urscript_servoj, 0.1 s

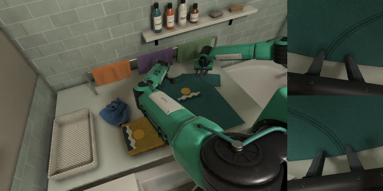R joints 68 11 -95 43 -114 61 -112, 786 -156 22, 24 -12 -96, 45 89 0, 46. L joints 67 11 -92 40 66 -61 64, 788 165 16, 22 11 -97, -45 89 0, 45. Torso joints 796. Base. Camera 32 381 820, 66 -10 -74, -28 -95 -13
servoj([1.1872, 0.1931, -1.6533, 0.7454, -1.9932, 1.0680, -1.9608]) # right
rq_move(148) # right
servoj([1.1685, 0.1879, -1.6121, 0.6986, 1.1475, -1.0711, 1.1254]) # left
rq_move(150) # left
set_torso([0.796])
set_base([0.000, 0.000, 0.0000])

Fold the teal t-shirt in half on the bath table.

servoj([1.1827, 0.1850, -1.6530, 0.7275, -1.9916, 1.0623, -1.9689]) # right
servoj([1.1640, 0.1769, -1.6103, 0.6759, 1.1501, -1.0662, 1.1141]) # left
set_base([0.000, 0.000, -0.0004])
